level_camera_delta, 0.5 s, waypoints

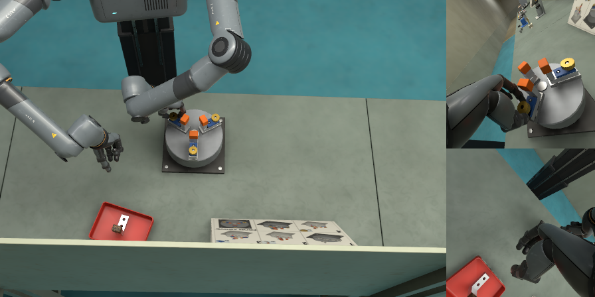R -280 1434 564, 16 85 -50, 14 48 87, 33, tips 16 22 123, 26 72 125, 6 72 124, -13 41 66. L -99 1492 764, 1 100 0, -95 0 -32, 10, tips 15 -29 123, 25 -66 125, 6 -44 64, -13 -42 57. Camera 1641, 4 92 40, 100 -5 0

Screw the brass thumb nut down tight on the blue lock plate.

R499500500500500500499t500500500i500500500r500500500 L498500498500421500506t500505500i500495500m500500501r500501501
